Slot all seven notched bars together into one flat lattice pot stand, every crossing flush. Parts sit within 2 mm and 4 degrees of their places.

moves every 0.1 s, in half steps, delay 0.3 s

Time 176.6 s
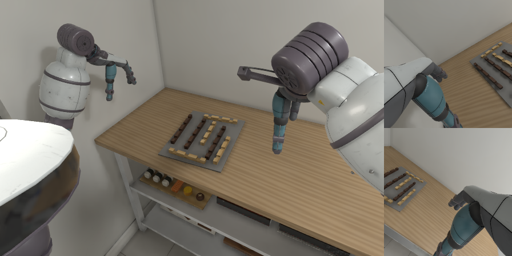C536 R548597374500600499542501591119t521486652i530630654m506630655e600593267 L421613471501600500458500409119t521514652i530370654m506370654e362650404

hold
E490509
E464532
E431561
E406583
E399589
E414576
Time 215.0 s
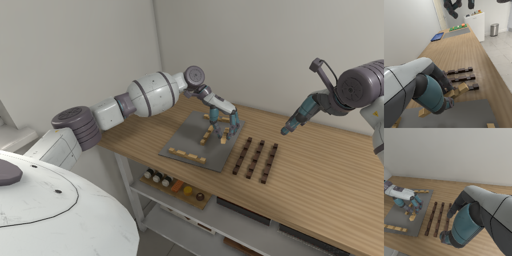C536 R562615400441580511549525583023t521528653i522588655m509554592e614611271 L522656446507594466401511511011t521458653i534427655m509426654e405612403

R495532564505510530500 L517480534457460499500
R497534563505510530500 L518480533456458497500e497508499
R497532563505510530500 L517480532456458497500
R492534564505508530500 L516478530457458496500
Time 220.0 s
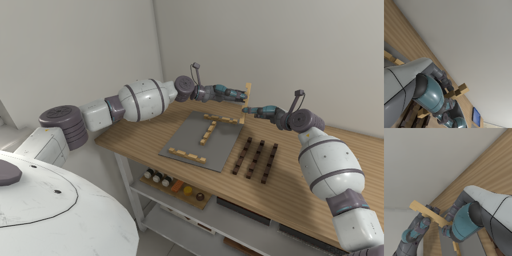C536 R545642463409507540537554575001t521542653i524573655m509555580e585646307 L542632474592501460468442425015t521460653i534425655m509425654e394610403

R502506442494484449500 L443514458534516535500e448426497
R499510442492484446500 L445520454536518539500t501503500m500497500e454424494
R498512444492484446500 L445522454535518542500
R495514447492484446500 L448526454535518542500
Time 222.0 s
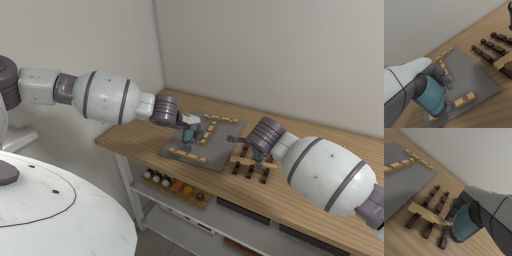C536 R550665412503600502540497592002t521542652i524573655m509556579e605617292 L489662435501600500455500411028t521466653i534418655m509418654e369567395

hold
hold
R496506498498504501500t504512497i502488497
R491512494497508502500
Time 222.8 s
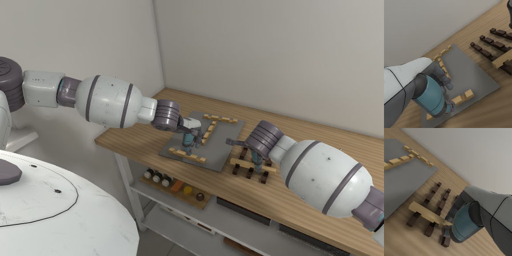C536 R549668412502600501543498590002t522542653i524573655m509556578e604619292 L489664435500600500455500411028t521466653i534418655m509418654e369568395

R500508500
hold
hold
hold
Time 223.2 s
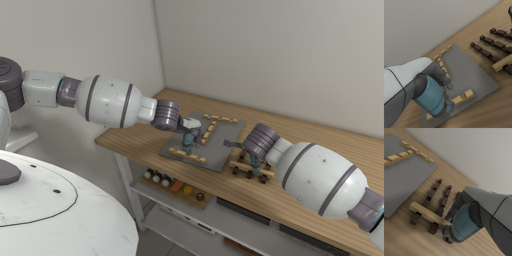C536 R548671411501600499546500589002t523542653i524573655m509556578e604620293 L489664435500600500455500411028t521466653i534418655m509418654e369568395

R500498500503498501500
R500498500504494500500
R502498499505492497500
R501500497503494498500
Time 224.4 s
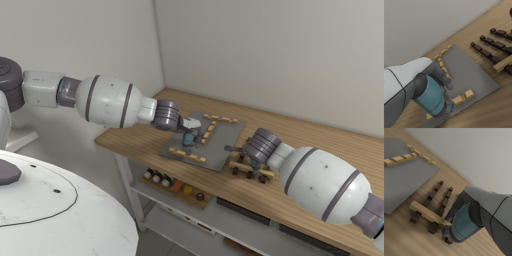C536 R548672411503600504540496591002t523542653i524573655m509556578e605621290 L489664435500600500455500411028t521466653i534418655m509418654e369568395

R501502502 L501524497498502501500
R501504502497500499500 L503544493e507520507
R501506502 L501548494499502498500e509518506
R501506502 L502536499e503518505
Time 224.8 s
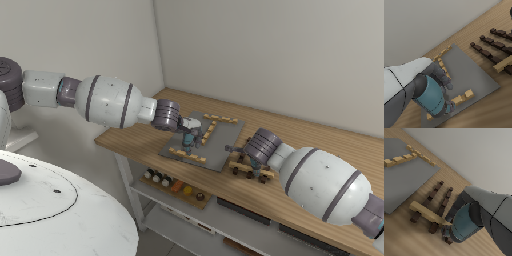C536 R548672411503600504540496591002t523542653i524573655m509556578e605621291 L489665435500600500455500411028t521466653i534418655m509418654e370569396

R500506500501502502500 L500520500e502512503
R499510498
R501512497501500502500
R502512499502500503500
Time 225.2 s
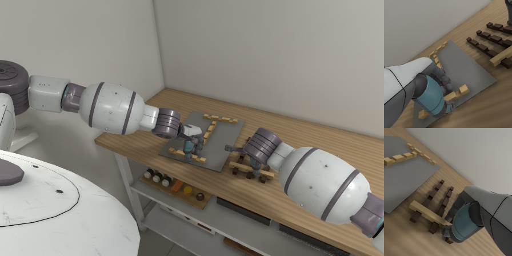C536 R548673411503600502540497591002t523542653i524573655m509556578e605621291 L489673434500600499454500411028t521466653i534418655m509418654e371572397

hold
R500502500
hold
hold
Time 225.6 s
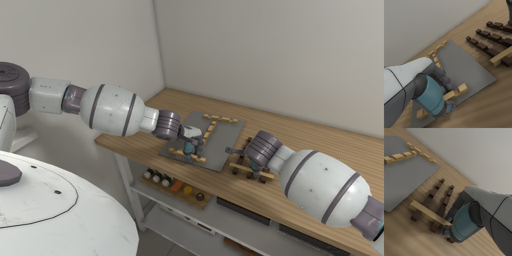C536 R548675411501600503541496591002t523542653i524573655m509556578e605622290 L489674434500600500454500411028t521466653i534418655m509418654e371573397

hold
Rt501509498i501491497 L500504500t500498500i500503500m500502500
Rt500503499i500497499 Lt500494500i500506500m500505500
Rt500499500i500501500 L500504500t500491500i500510500m500508500
Lt500490500i500506500m500505500
Ri500501500 Lt500496500i500506500m500505500
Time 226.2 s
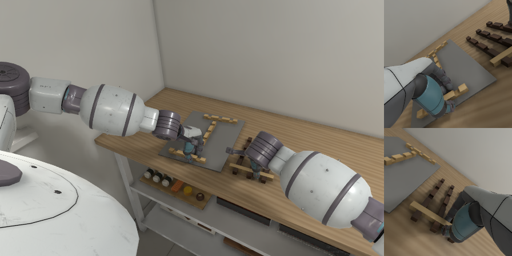C536 R548675411501600504541496591002t522542653i524573655m509556578e605623290 L489674434500600500454500411028t521466653i534418655m509418654e371573397

Rt501499500 Lt500500499i500503500m500501500
Rt501497500i500503500 Lt501496498i499505498m500503498
R500496500t500492500i499508499m500499503 L500496500t501490497i499506498m500504498
R500474500t499490500i498511499m500500505 L500474500t502486496i498506497m500505497
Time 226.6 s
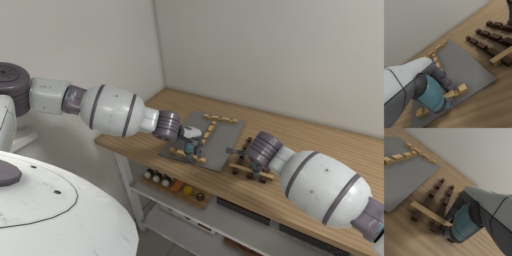C536 R548675411501600504541496591005t522540653i524575655m509556578e605623290 L489674434500600500454500411014t521459654i534425655m509424655e371573397

R499448503499500503500m500499510 L503446501499500498500m500505498
R503434517502504518500t499496500i499505500m500499509 L515428512489496490500i499507498e489472490
R508438535504508533500m500500507 L529428527480490479500e493480493
R514454550504512545500m500499504 L545442545471486469500t501488497e497502499
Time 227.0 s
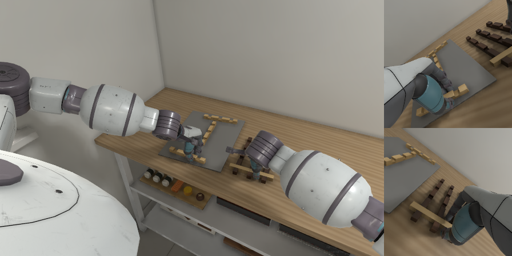C536 R548671411501600504541496591017t522532653i523583654m509555582e605620290 L489671434501600499454500411012t521458653i534427655m509426654e370571396

R514470557504514552500m500500503 L553462552465484463500e504522507
R515476559506514555500 L558468556461482460500
R514476557506514555500 L559466553462480458500
R513478555506514555500 L557468550462480458500
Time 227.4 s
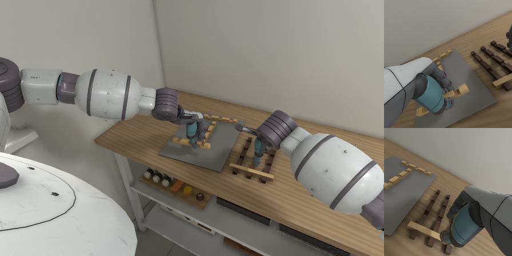C536 R549660417481598506546504589021t521529653i522586655m509554591e605619291 L495658438514598487459494409011t521458653i534427655m509426654e369569395

R510478555506516555500 L557468550465482458500
R510482555506516555500 L559470550465482458500e526558515
R512482556508516554500 L559472550462480458500e530558514
R509482556508516554500 L561474549462480458500
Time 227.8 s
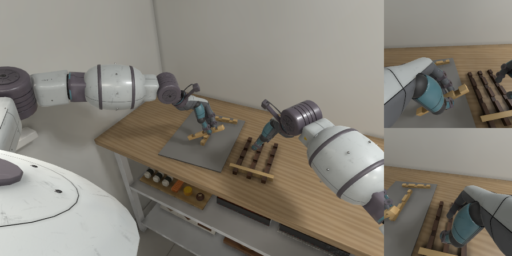C536 R550654430445582512550521584021t521529653i522587655m509554592e603624292 L509650449544583466468479408011t521458653i534428655m509426654e372578398

R508484554505514553500 L560474547462482458500
R506480555505514553500 L561472545462482458500
R505484553507516552500 L561474545463480459500
R505486549506516548500 L559476541467480462500
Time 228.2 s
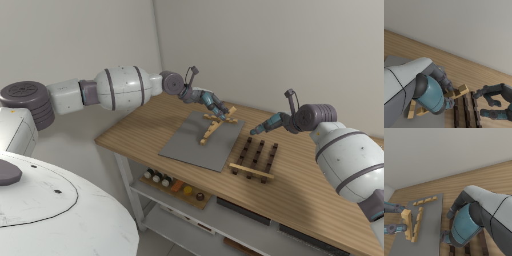C536 R551649442419554523547538579021t521529653i522587655m509554592e599633296 L522642460570555455472463412011t521458653i534428655m509426654e379590401

R503488543506512543500 L553478536470484467500e546554502
R502488534503510536500 L540482527476486473500e539544502
R500492526502508527500 L530488519482490478500e528532499
L517494508490494487500t503488496e516518499
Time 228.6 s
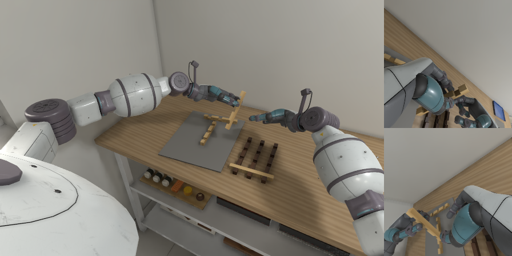C536 R552643454408520533538552576021t521529653i522587655m509554592e592641302 L535635469587520455470448420011t521458653i534428655m509426654e389605403

R498500504500502504500
R500496500 L500498500
hold
hold
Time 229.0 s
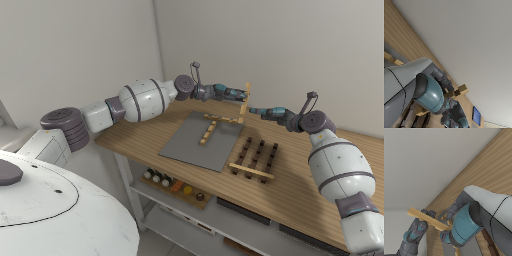C536 R552641460407501538531558576021t521529653i522587655m509554592e587646305 L542631474592500460468442425011t521458653i534428655m509426654e395612403

hold
R482504509506504499500t500504500i500497500
R466506517511508495500t500507500i501494500
R456506520508506497500t500510500i501491500
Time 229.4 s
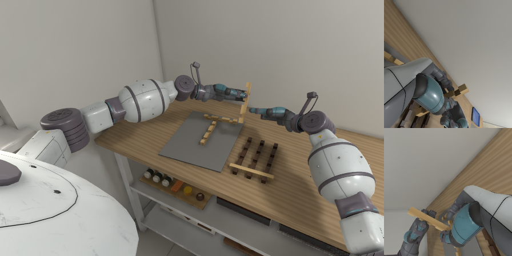C536 R552641460408500538531558576021t521529653i522587655m509554592e587646305 L542631474592500460468442425011t522458653i534427655m509426654e395612403

R464502518504504500500t500511500i501489500
R479502511t500507500
Rt500503499i500497499
Rt501507498i501493498m500500497
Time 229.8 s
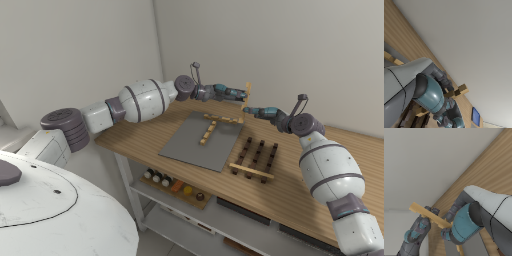C536 R545641464409500541535553577009t521537653i523580655m509554592e585648306 L542631474592500460468442425011t522458653i534427655m509426654e395612403

Rt501511496i502489496m500499496
hold
Rt501511497i502489497m500500496
Rm500500496
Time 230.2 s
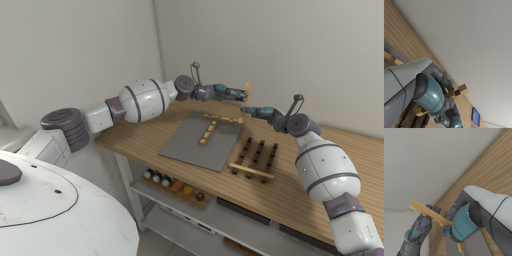C536 R544641464409499542536553577001t522542653i524574654m509554590e584649307 L542631474592500460468442425011t522458653i534427655m509426654e395612403

Rm500500496
R500500500m500500496
hold
Rm500500496 Lt502491498i499505498m499504499
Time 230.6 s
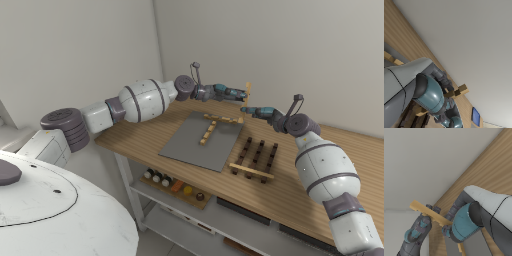C536 R544642465409499542536553577001t522542653i524574654m509554586e584649307 L542631474592500461468442425011t522458653i534427655m509426654e395612403

R500502500 L500502500t501497499i500502499m500501499
R500506500 L502504499t500501500i500499500m500499500
R500506500m500501498 L502506499
R503506498 L497506502i500499500m500499500
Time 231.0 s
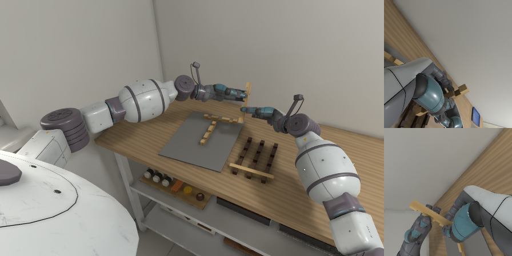C536 R544642465409499542536553577001t522542653i524574654m509554581e584649307 L542631474592500461468442425012t522459653i534427655m509426654e395612403

R519504488500500496500 L471506511504504500500t500501500i500499500m500499500
R534502479497498492500m500501499 L448508518514512500500t500503500i500496500m500497500
R533502470496494479500 L448510516527524502500t500507500i500492500m500494500
R520506464495490465500 L466514502537534503500t500505500i499492500
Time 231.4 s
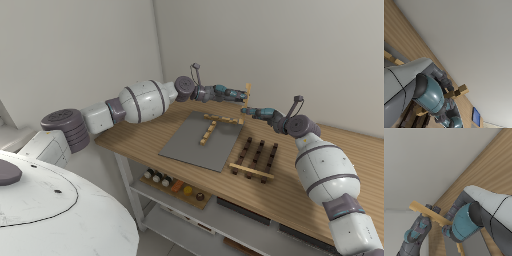C536 R544643464409500542536553577001t522543653i524574655m509555579e584649307 L542632475592500460468443425015t521460653i535426655m509424654e395613403

R510508463494490459500 L478518495542540502500
R509508466491490459500 L481518495543540501500
R505508466491488459500 L480516494543540501500e553496505
R502506466492488458500 L477516493544540503500
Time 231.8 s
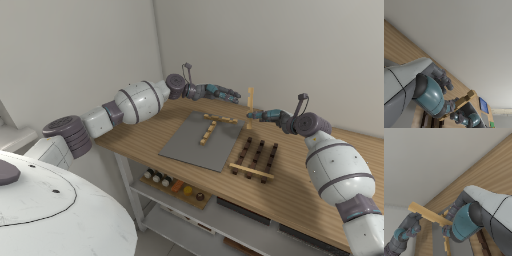C536 R550645456410521537543547578001t521543652i524574655m509555578e591643302 L531636476580515442451462422028t521466653i534418655m509418654e397620402

R502508466492488458500 L475514494544540503500i500501499
R502508466492488458500 L479514492544542503500
R503510467492490458500 L480516491544542503500
R501510467492490458500 L480516491544540503500
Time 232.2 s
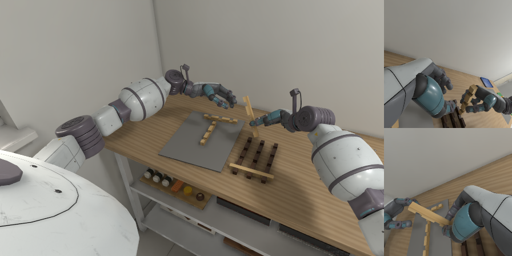C536 R551648450416547529549538579001t521543652i524574655m509555578e595636300 L526640474564534431432482429028t521466653i534417655m509418654e405619402

R501510467491488459500 L479516489544540503500
R499508465491488459500 L476516489545540505500
R498510466492488458500 L478516488545540505500
R498512466492490458500 L478516488545540505500
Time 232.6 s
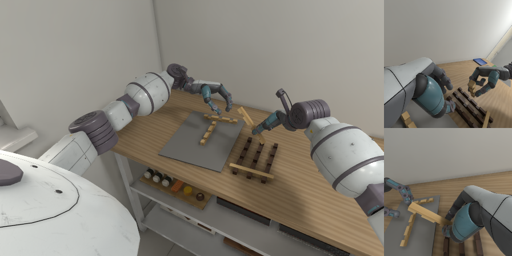C536 R552652441435574519553525581001t521543652i524574655m509555578e600626297 L520645472540561432412503452028t521466653i533418654m509418654e418614402

R498512466491490459500 L478518488544540506500e504478502
R498512466491490459500t503510497 L477516486543540504500e490480506
R498512466492488458500 L477516486543540504500
R496516467491488459500 L474520485544540503500
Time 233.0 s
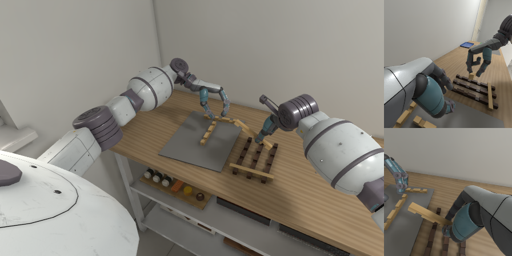C536 R553655433460591511552513584001t521543652i524574655m509555578e602620297 L515650470519583448402512482028t521466653i533418654m509418654e421610402

R495518470492490460500 L476520484544540503500
R496524474492492465500 L474522485543540504500
R498534482495494477500e499492506 L476524484540538504500
R499542491496496490500 L479526485537534503500e453500503
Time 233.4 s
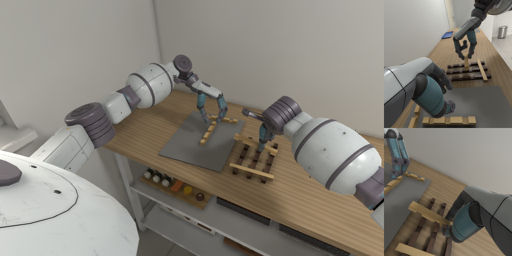C536 R554659426489599504548502588001t522543653i524574655m509555578e602615298 L509655468505596474402510515028t521466653i533418654m509418654e413609403

R501538497 L486538490523522502500e466506498
R500526500 L495542496509510499500e487514498
R500516500 L500534500
R501506502 L501512502500500500500
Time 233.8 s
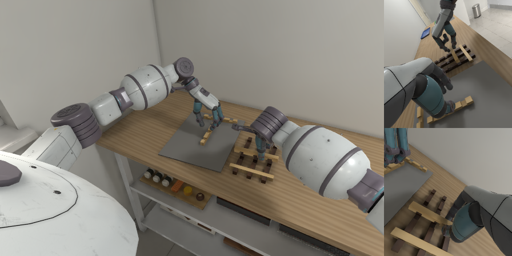C536 R554666423499600501545499589001t522543653i524574655m509555578e602615298 L505660466500600498408501538028t521466653i533418654m509418654e405609404

hold
hold
hold
hold
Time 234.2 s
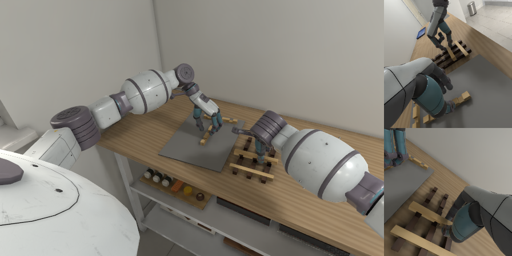C536 R554669423499600501545500589001t522543653i524574655m509555578e602616298 L504665466500600500408500540028t521466653i533418654m509418654e403611403

R500510500501502497500
R499516498
R498518497
R499514498
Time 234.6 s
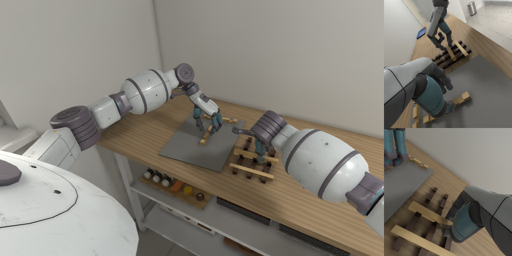C536 R554668423499600501545499589001t522543653i524574655m509555578e602616298 L504665466500600500408500540028t521466653i533418654m509418654e403611403

R500512500
R500508500
R500504500
R500502500
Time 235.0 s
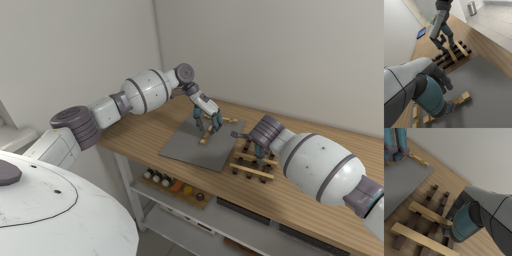C536 R554672423500600501546499589001t522543653i524574655m509555578e602618298 L504665466500600500408500540028t521466653i533418654m509418654e403611403

hold
hold
R500502500 L499512510500498500500
R500504500 L497526518
R500508500 L498534515500498500500
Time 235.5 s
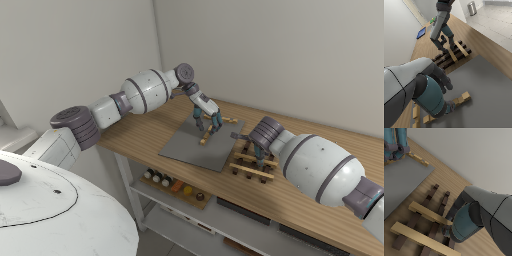C536 R554673423500600501546499589001t522543653i524574655m509555578e601618298 L504665466500600500408500540028t521466653i533418654m509418654e403611403

R500508500 L499534510
R500508500 L498530504
R500508500 L500522500
R500508500501500502500
